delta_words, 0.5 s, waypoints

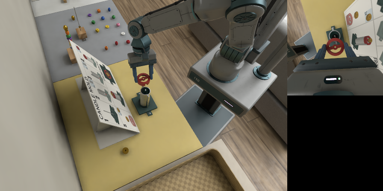R 25 703 522, 10 93 -35, -96 0 -27, 59. Camera 873, 3 85 52, 100 -4 0

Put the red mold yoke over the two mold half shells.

R right 4 near 16 tipaway 0 close 14
